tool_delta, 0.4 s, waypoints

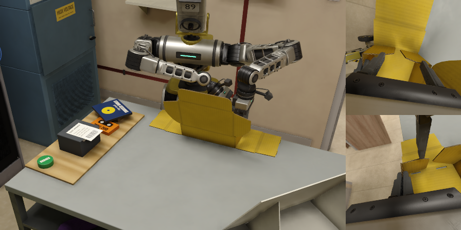R 284 867 1383, 72 63 -30, -39 1 -92, 2. L 281 843 1278, 0 100 0, -41 0 -91, 87. Camera 933, 1 54 84, 100 -1 0

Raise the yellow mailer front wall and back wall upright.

R499505501497500501498 L501481516500500500487
